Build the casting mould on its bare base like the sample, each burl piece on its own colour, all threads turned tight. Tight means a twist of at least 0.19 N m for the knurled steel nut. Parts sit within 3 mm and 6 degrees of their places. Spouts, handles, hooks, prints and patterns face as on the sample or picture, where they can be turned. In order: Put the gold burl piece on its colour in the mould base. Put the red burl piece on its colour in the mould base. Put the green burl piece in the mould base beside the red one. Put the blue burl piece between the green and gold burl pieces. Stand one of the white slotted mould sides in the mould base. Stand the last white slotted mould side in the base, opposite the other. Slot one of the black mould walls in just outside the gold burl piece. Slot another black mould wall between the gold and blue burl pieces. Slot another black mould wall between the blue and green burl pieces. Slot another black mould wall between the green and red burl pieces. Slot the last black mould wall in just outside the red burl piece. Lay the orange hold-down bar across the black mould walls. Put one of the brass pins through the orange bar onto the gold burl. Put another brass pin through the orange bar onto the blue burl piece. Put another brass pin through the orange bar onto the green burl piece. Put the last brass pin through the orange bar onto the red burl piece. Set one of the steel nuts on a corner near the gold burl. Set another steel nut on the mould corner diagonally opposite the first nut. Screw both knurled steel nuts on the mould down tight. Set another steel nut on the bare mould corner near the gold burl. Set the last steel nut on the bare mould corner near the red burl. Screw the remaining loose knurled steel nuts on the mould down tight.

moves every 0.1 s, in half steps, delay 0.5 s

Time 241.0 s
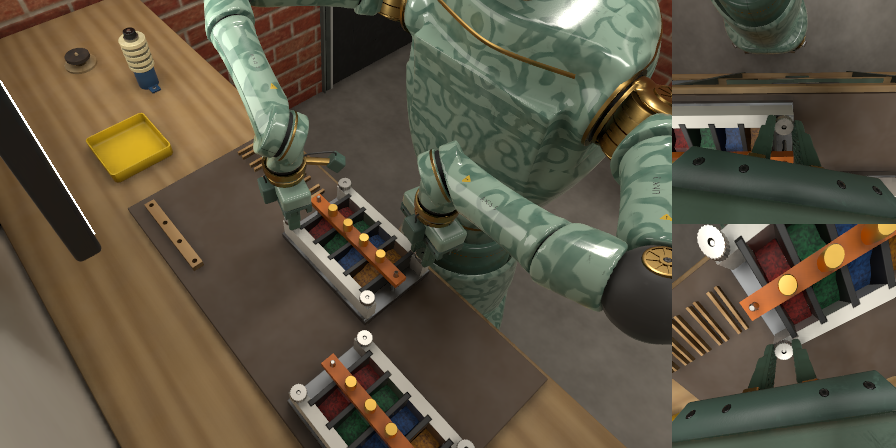C555 R485680375500600499538499408023e460605441 L543681357500600500543500410024e580603300

R502500501500608500500 L500500500500608500500
R502500501500608500500 L500500500500608500500
R502500501500608500500 L500500500500608500500e505536497
R502500501500608500500 L500500500500608500500
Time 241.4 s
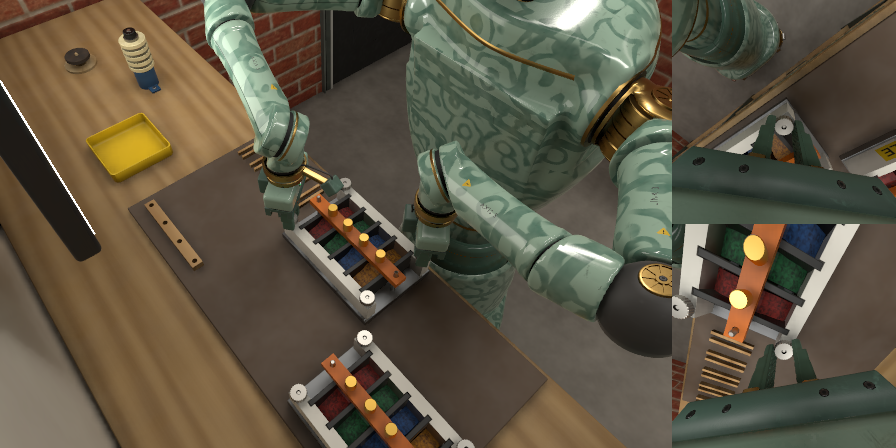C555 R485680375500600499470499405023e459609442 L543681357500600500475500403024e581608298

R502500501500610500500 L500500500500608500500
R500500503500608500500 L497500500500608500500
R500500503500608500500 L497500500500610500500
R500500503500608500500 L497500500500608500500
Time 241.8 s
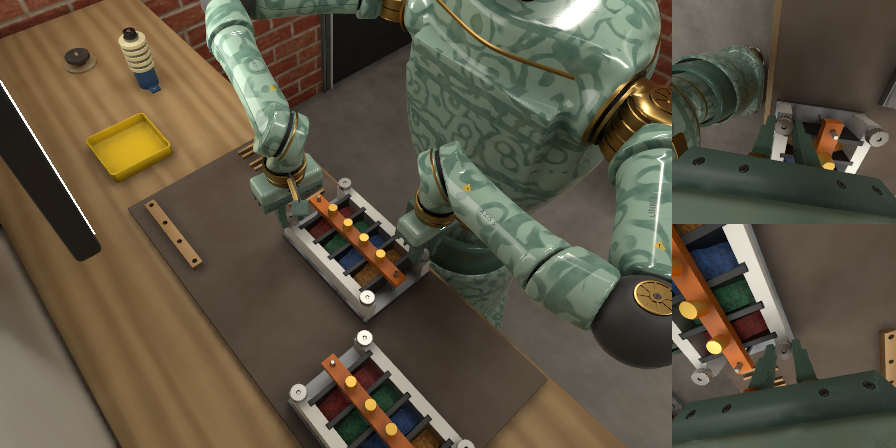C555 R485680375500600499411500455023e459613443 L543681357500600500413500450024e581614298

R500500503500608500500 L497500500502608501500e507536501
R500500503500608500500 L497500500502608501500
R500500503500610500500 L497500500500608503500
R500500503500608500500 L497500500500608503500e506540505
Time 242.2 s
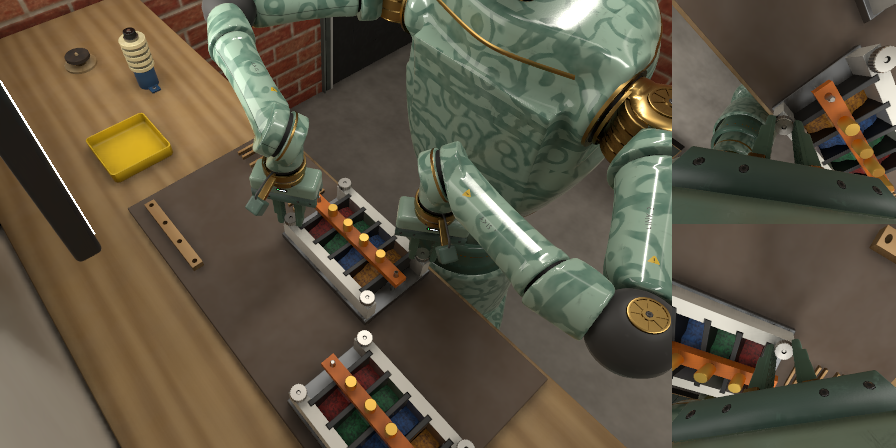C555 R485680375500600499405501533023e459618444 L543681357500600500404500528024e582620297

R500500503500608500500 L496500502500608503500
R500500503500602500500 L496500502500602503500
R500500503500564500500 L496500502500564503500
R500500503500524500500 L496500502502524501500
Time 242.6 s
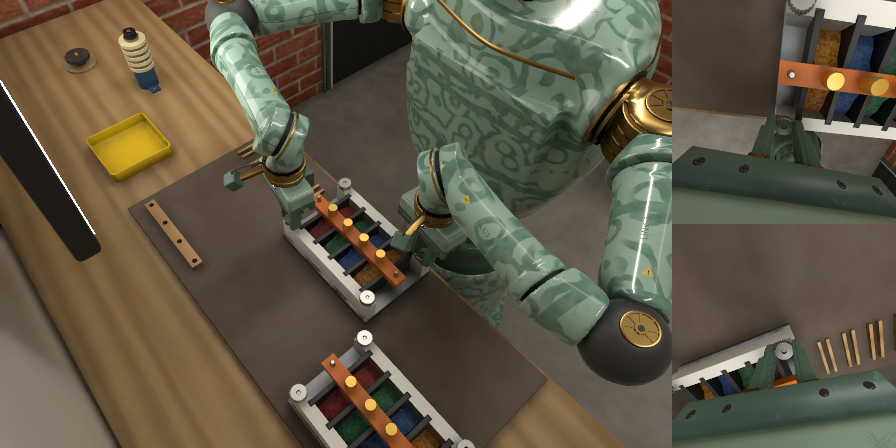C555 R485680375500600499457501590023e459623444 L543681357501600500453500588024e583627298

hold
hold
R500500503500534500500 L499498502499532502500
R500500503500566500500 L499498502499564502500
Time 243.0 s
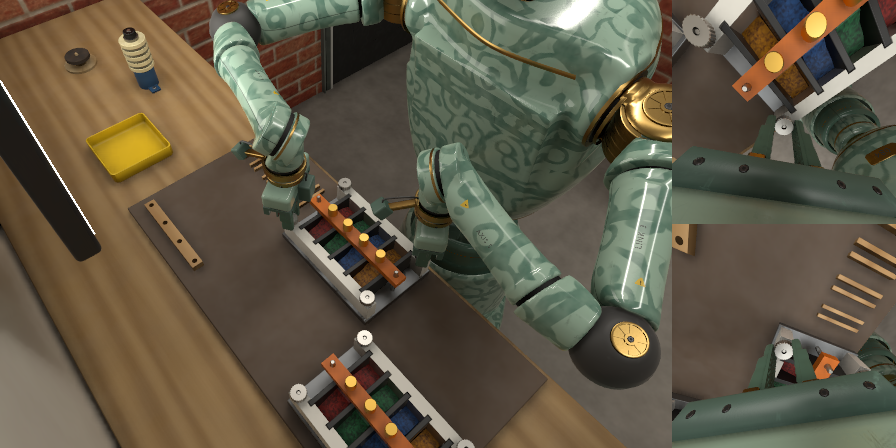C555 R485680375500600499534501594023e459629444 L543681357501600500528500596024e584633299

R502500501500578500500 L500500500500578500500
R502500501500580500500 L500500500500580500500
R502500501501582498500 L500500500500580500500e504532508
R503500503501576498500 L501500498500576500500
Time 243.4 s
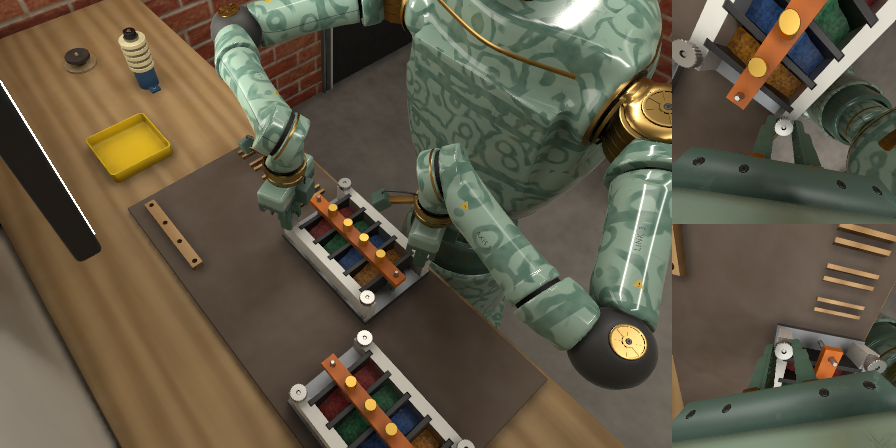C555 R485680375500600499543501590023e460629444 L543682357501600500539500592024e584634299

R502500501500548500500 L500500500499550502500
R503500500500518500500 L498500499499520502500
hold
hold
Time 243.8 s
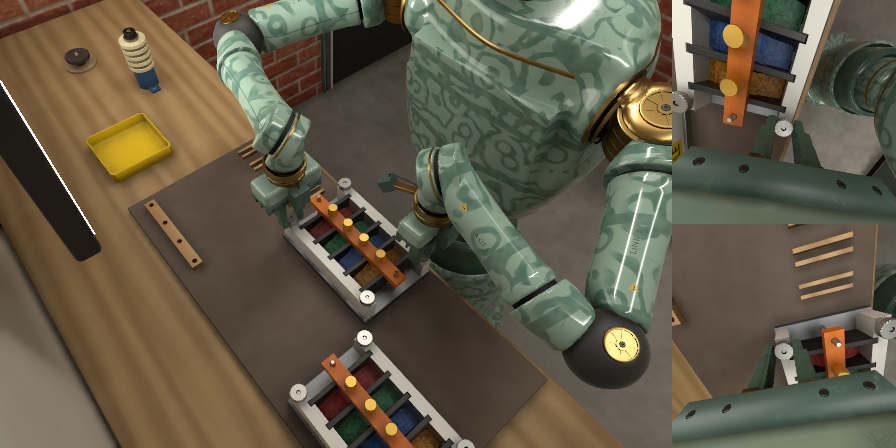C555 R484680376500600499582501558025e460633444 L543681357501600500579500562023e584638300

R502500501500516500500 L500500500500516500500
R502500501500528500500 L500500500500528500500
R502500501500522500500 L500500500500522500500
hold
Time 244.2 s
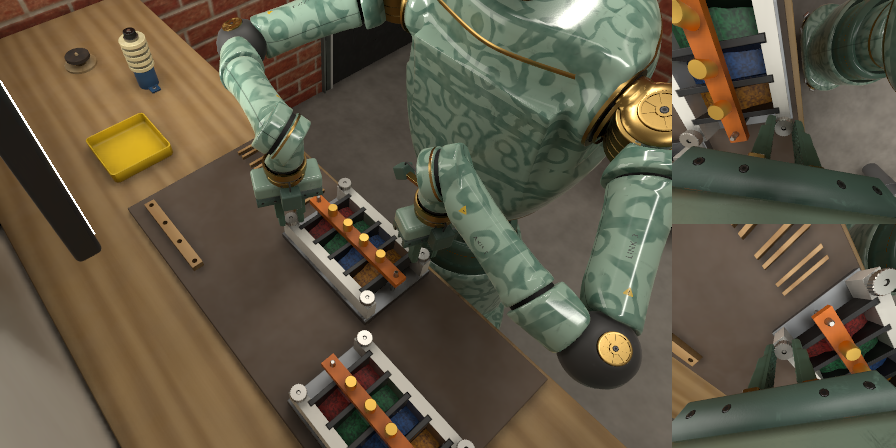C555 R485680376500600499597500525023e461636444 L543681357501600500595500530024e584642301

hold
R503500500501502498513 L500500500500500500513
hold
hold
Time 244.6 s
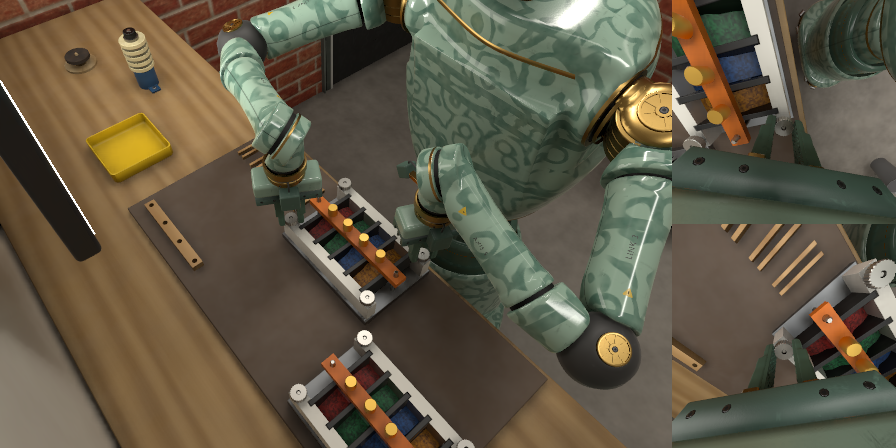C555 R485680376500600499599500516024e461637444 L543681357501600500598499521024e585643301

hold
L500496503
R502490501 L502490501
R500480503 L502480501
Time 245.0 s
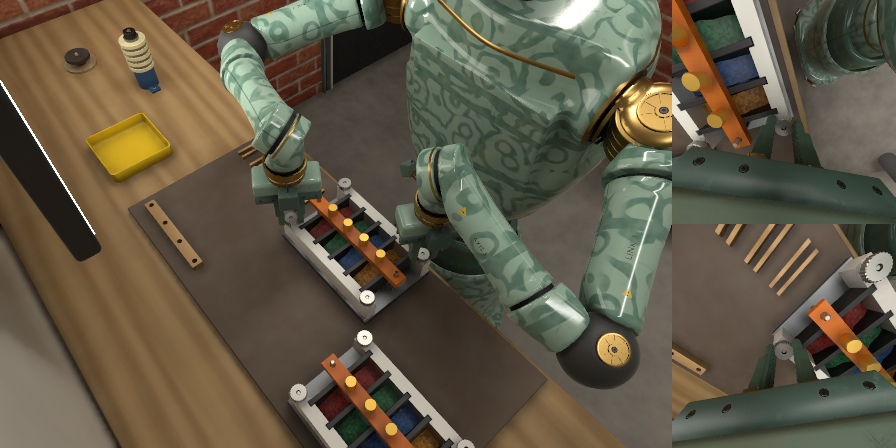C555 R485680376500600499599500512025e461637444 L543681357501600500599499517024e585643301

R499462502 L501462498
R496448505500494500500 L504448495500494500500
R485442521500474500500 L517444480500474500500
R469446539500454500500 L532448462500452500500
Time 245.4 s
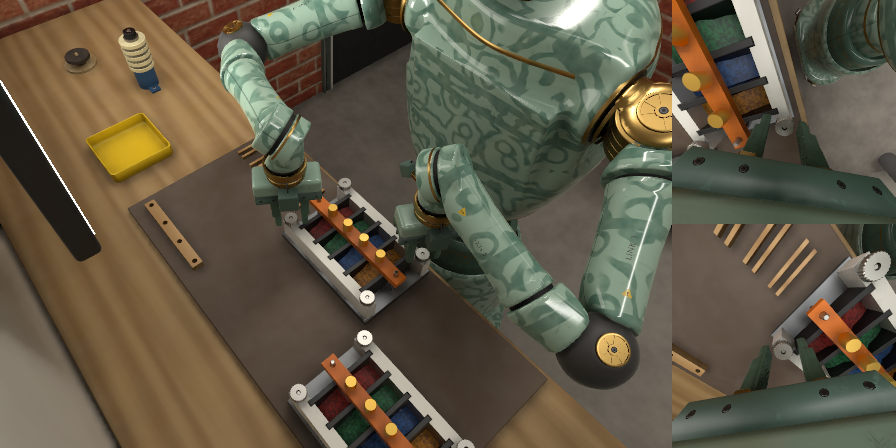C555 R485680376501600499599499512037e461637444 L543681357501600500599499517037e585643301

R456460555500436500500 L545462447500434500500
R448476561500426500500 L552476442500426500500
R452486556500430500500 L548484446500432500500
R461488549500442500500 L539488454498444499500
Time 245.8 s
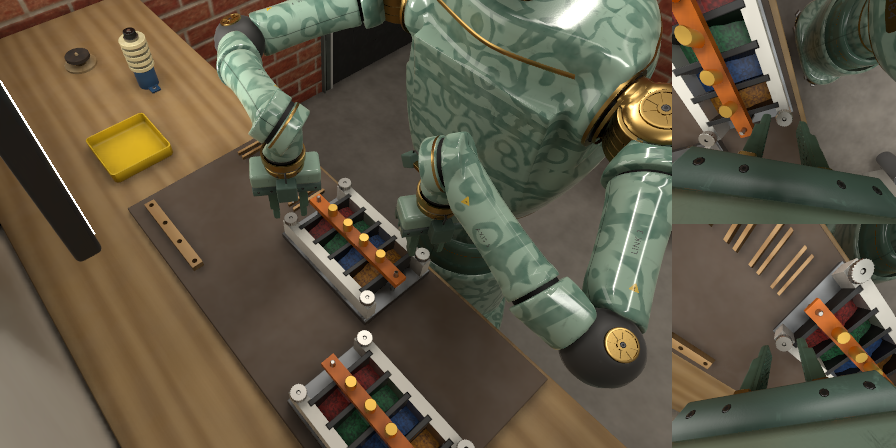C555 R484673376501600499599499514037e460633444 L543674356501600500598499519037e583636299

R474490533500460500500 L527492468500460497500
R483494520502476501500 L517496480500476500500
R492498509502490501500 L508498491500490500500
hold
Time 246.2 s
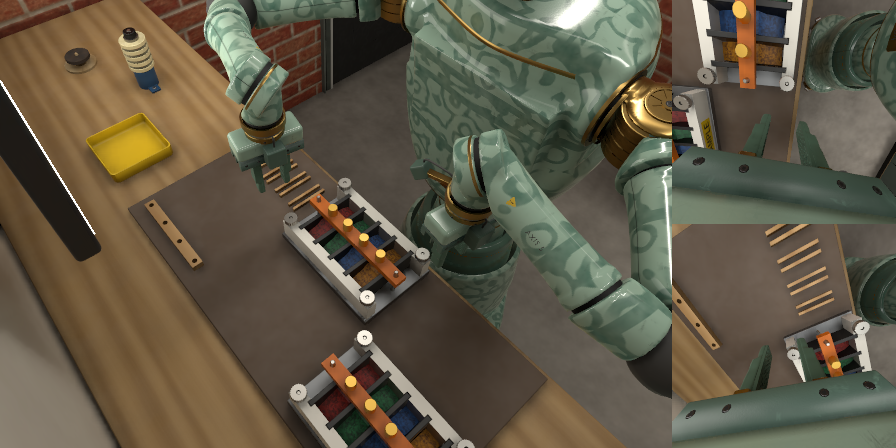C555 R476664386500600499584500554037e457623456 L551666346500600500581500559037e598624293

R502500501500500500500
hold
hold
hold
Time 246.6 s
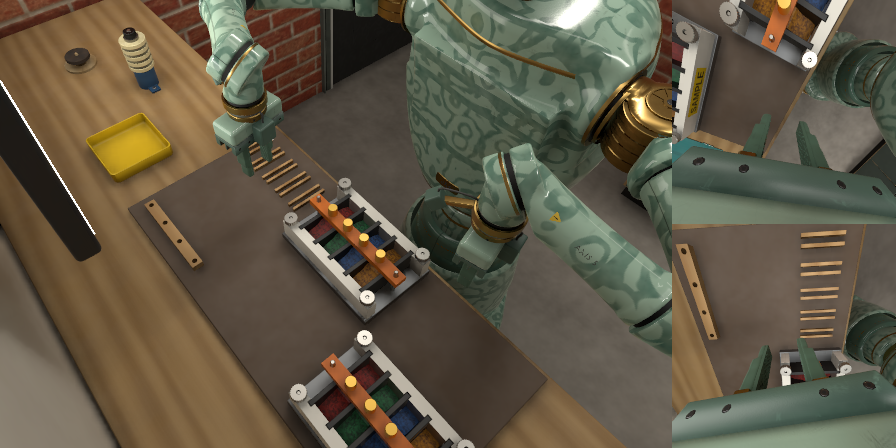C555 R469663394500600499563501578037e457620465 L558664339500600500558500581037e610621291

hold
hold
hold
hold
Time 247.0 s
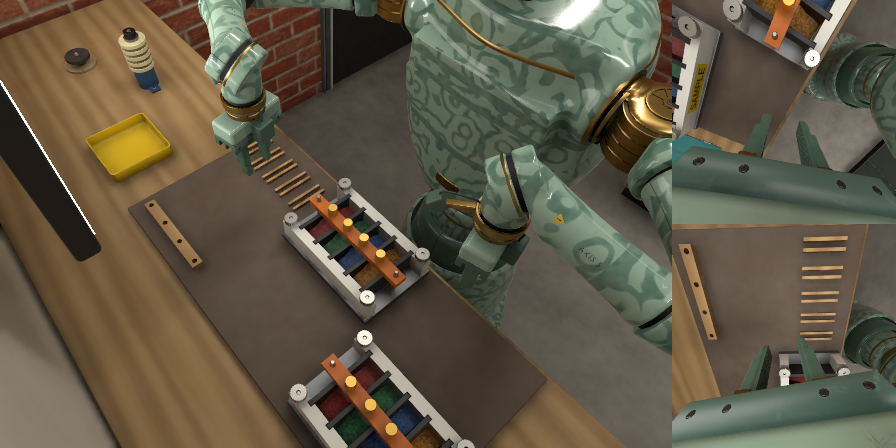C555 R469663394500600499562501579037e457619466 L558664339500600500558500582037e611620291

hold
hold
hold
hold
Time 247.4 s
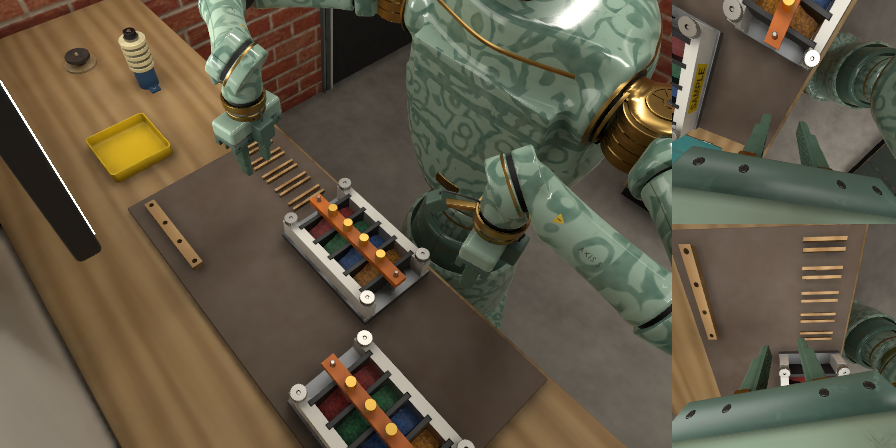C555 R469663394500600499562501579037e457620466 L558664339500600500558500582037e611620291

hold
hold
hold
hold
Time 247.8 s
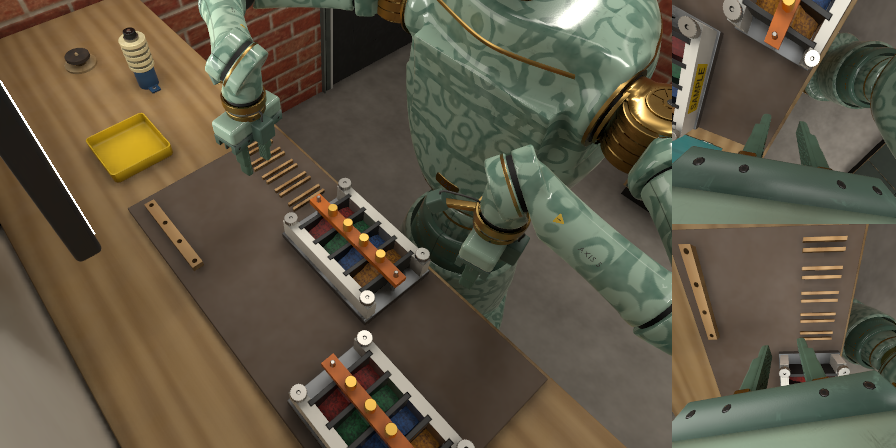C555 R469663394500600499562501579037e457620466 L558664339500600500558500582037e611620291

done
